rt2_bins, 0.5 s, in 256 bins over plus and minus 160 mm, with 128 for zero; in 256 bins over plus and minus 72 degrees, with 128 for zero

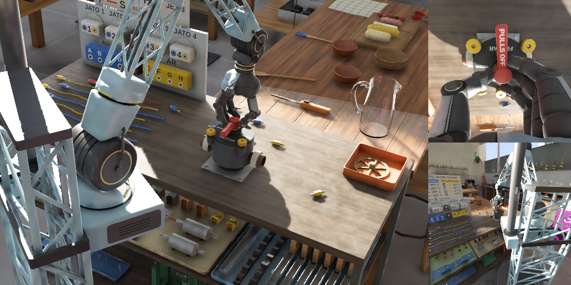R 585 212 996, -7 2 -100, -48 88 6, 29, tips 0 -22 174, 30 21 176, 0 31 180, -30 13 174. Base. Camera -321 -1158 2010, 43 71 -56, 87 -50 4

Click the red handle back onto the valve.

0 128 128 126 128 128 126 194 128 116 131 128 135 129 128 140 131 128 132 129 128 128 128
